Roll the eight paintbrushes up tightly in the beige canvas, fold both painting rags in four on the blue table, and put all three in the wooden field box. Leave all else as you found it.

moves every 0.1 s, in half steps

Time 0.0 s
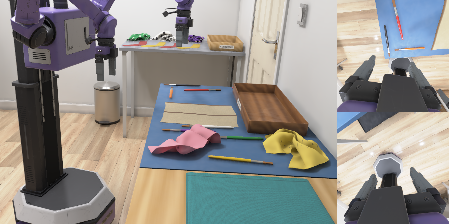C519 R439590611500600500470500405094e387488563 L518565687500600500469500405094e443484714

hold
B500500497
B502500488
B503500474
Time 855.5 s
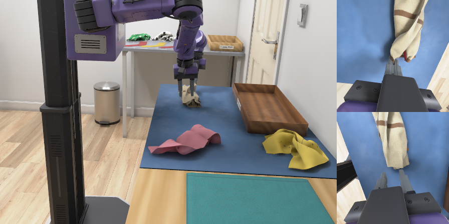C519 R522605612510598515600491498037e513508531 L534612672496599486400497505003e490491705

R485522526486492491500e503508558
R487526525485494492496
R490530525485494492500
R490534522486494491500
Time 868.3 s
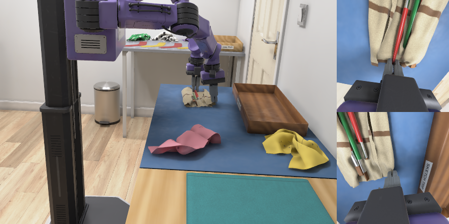C519 R553613619514599500599486509002e513522550 L536618671500600494400499494008e498491695

hold
hold
L500498500500500500497
hold
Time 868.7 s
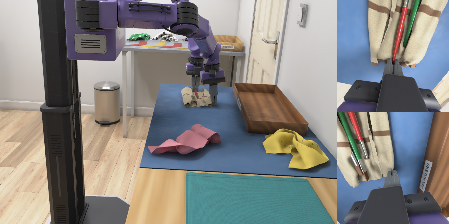C519 R553613619514599500599486509002e513522550 L536618671500600494400499494007e498491694

hold
L499500498
hold
hold
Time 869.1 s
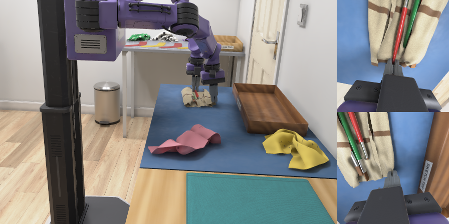C519 R553613619514599500599486509002e513522550 L536618671500600494400499494007e498491694

hold
hold
L501500504
L499498508
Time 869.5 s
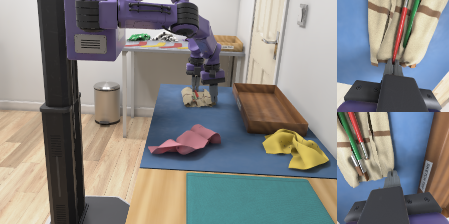C519 R553613619514599500599486509002e513522550 L536618671500600494400499494007e498491694

L499498517
L498496523
L498496528
L498496528
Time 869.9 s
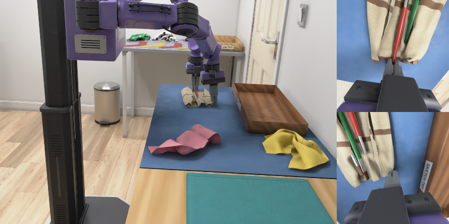C519 R553613619514599500599486509002e513522550 L536618675500600494400500494007e496491697

L499496530503500500500
L499494530
L499494530
L497494530
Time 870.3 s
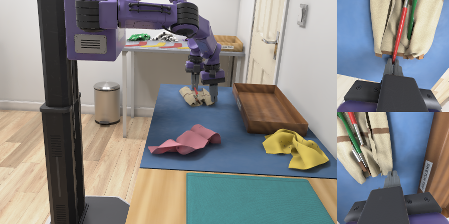C519 R553613619514599500599486509002e513522550 L536617680500600495400500494007e494491699

L497496530e484506524
L497496530
L498498523
L499498517
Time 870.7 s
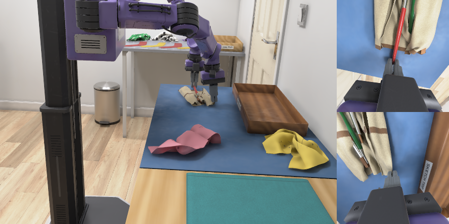C519 R553613619514599500599486509002e513522550 L535616685500600495400500494007e491492703

L499498508
hold
hold
hold
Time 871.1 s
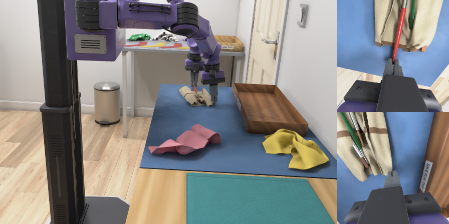C519 R553613619514599500599486509002e513522550 L535616686500600495400500494007e491492704

L500500500
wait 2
L500498503
L498496507497500500500
L499490514494500500500
L500486516490500501500
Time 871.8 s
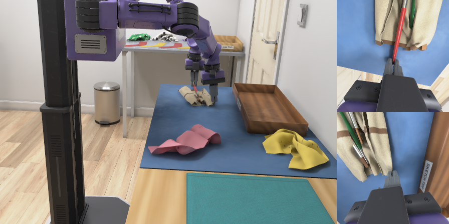C519 R553613619514599500599486509002e513522550 L535616687500600494400499494007e490492706

L506474516490500501500
L515464511490502501500
L527462506490504501500
L535468501492504499500
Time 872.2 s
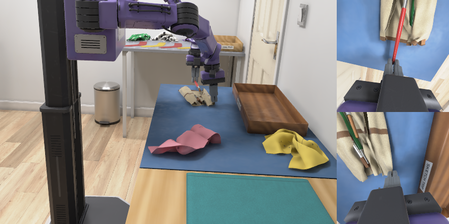C519 R553613619514599500599486509002e513522550 L537611689499599488400499495007e484493711

L544480499494504500500
L548490498497504500500
R502500499 L551496495500504500500
R506500498 L554498492
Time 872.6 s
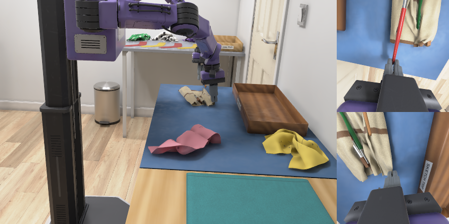C519 R553613619514599500599486509002e513522550 L545608689499599486400499498007e486495711

R509502495 L554500492502504499500
R512502495500502500500 L553500494
R513504494499502498500 L553500494502504499500
R513504494 L553500494502504499500
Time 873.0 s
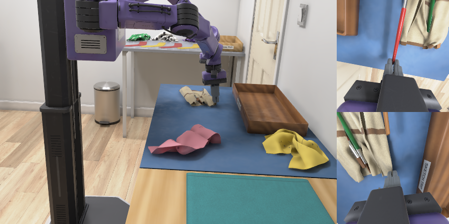C519 R554613618514599500599486509002e513523550 L554608688499599487400499500007e492499707

R515506493500502497500 L556500494
R515504493 L556500494502504499500
R515504493500502497500 L553500494502504499500
R515504493 L553504494503504497500
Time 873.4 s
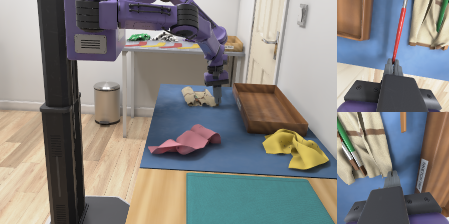C519 R557614617516599499598484508002e512523550 L562608687499599487400499502007e497503702

R516504494500502497500 L547514493504504499500
R516504494 L543524494506502498500
R516504494 L536528495506502498500
R513504494500502497500 L529526496506502498500
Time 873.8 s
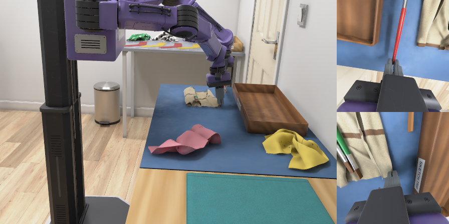C519 R560615616517599499598483507002e512524551 L571611686499600490400500504007e502509696

R510502494 L519520497
R507502496 L511512498
R505500496 L507506499502500499500
hold
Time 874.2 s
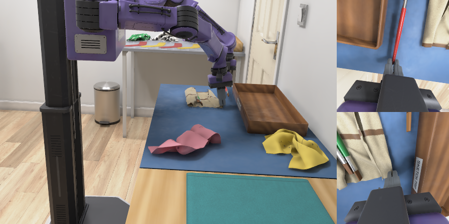C519 R561615615518598499598482506002e512524551 L574614686500600492400500505007e504512694

hold
hold
hold
hold
hold
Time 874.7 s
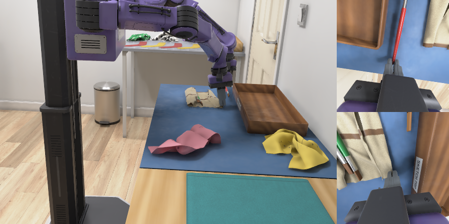C519 R561615615518598499598482506002e512524550 L574614686500600492400500505007e504512694

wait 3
R503502500 L499504498
R504506499500500500510 L499510498501500502500
R506508500500500500507 L499516498503500500500
R507508499500500500506 L500518500
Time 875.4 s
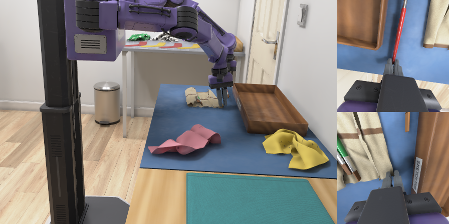C519 R562616615518598499598482506008e512525551 L574616686500600493400500505007e505513693

R510504499 L500518500
R511500498 L500516500503500500503
R509494498
R505488496501500502500 L500504500500500500508
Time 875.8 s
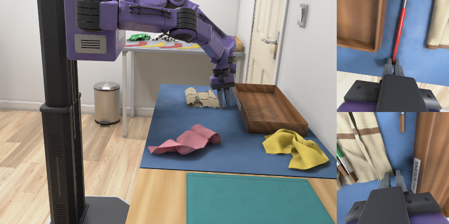C519 R563616615518598499598482506018e512526552 L574618686500600494400500505010e505515692

R496480495500498503500e502490487 L500500500500500500500
R488472492500496503500e507488481
R478468493498496504500 L498494501500500500500
R471468494500496506500 L496486501
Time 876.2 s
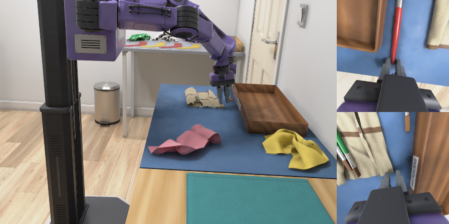C519 R562613614517599499598484507018e513524549 L574618686499600494400500505018e505515692

R462474496500496506500 L486472502498496501500
R456478498500494506500 L473462502497494503503
R455484500 L457458503497494503500e472450538
R453488501500496506500 L445462500497494503500
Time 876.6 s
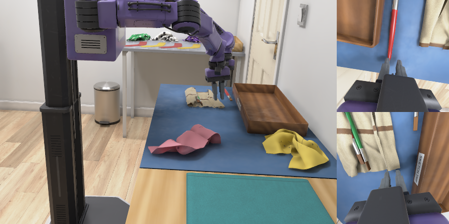C519 R556609613514599500599486510018e513519545 L571614686499600493400499503021e503509695

R453492504500496506500 L437468494497494503500
R451496505500496506500 L431474491495494504500
R451500505500496506500 L428480491
R453504507500496506500e499494493 L427486489497496503500
